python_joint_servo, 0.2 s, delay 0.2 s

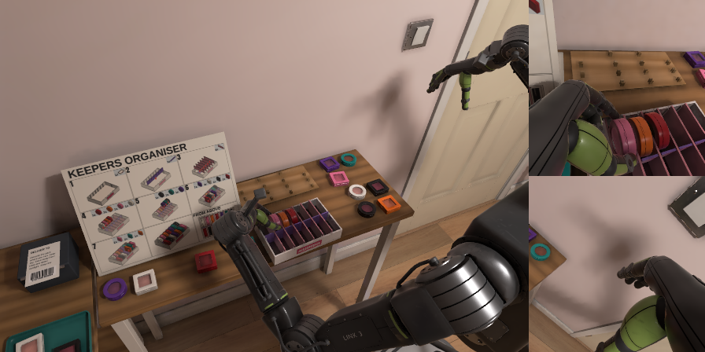R joints 72 65 -33 114 -107 102 -144, 450 -332 1078, 0 0 -100, 100 0 0, 96, tips 15 -12 123, 21 106 124, 4 106 125, -13 107 122, -28 104 102. L joints 25 32 2 88 73 -84 15, 507 252 840, -20 -69 -69, -98 14 14, 31, tips 15 -14 125, 15 -76 126, 7 -44 67, -10 -42 59, -21 -40 54. Torso joints 354. Base. Camera -24 613 1621, 61 -39 -69, -54 -84 -1
right.servo_j([1.253, 1.127, -0.573, 1.984, -1.874, 1.785, -2.511])
right.gripper.move(0.096)
right.move_thumb(0.015, -0.012, 0.123)
right.move_index(0.021, 0.106, 0.124)
right.move_middle(0.004, 0.106, 0.125)
right.move_ring(-0.013, 0.107, 0.122)
right.move_little(-0.028, 0.104, 0.102)
left.servo_j([0.429, 0.565, 0.031, 1.542, 1.268, -1.470, 0.262])
left.gripper.move(0.031)
left.move_thumb(0.015, -0.014, 0.125)
left.move_index(0.015, -0.076, 0.126)
left.move_middle(0.007, -0.044, 0.067)
left.move_ring(-0.010, -0.042, 0.059)
left.move_little(-0.021, -0.040, 0.054)
torso.move(0.354)
base.move(0.000, 0.000, 0.000)

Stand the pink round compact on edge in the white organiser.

left.servo_j([0.429, 0.565, 0.030, 1.541, 1.268, -1.470, 0.262])
left.gripper.move(0.034)
left.move_thumb(0.015, -0.011, 0.125)
left.move_index(0.015, -0.079, 0.126)
left.move_middle(0.007, -0.045, 0.066)
left.move_little(-0.021, -0.041, 0.054)
